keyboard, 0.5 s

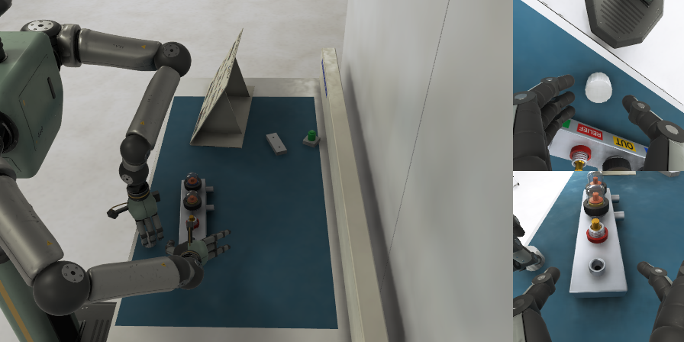R -199 1137 995, -8 50 86, 100 0 10, 99, tips 0 -60 145, 23 102 130, 0 57 146, -23 98 134. L -335 1138 1044, 0 100 1, -47 -1 88, 61, tips 0 40 145, 23 -38 147, 0 -38 147, -23 -38 147. Base. Camera 2095, -1 66 75, 100 1 0

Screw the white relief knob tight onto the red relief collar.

R> a1 f22 w2 x1 L> a1 f23 s1 x1
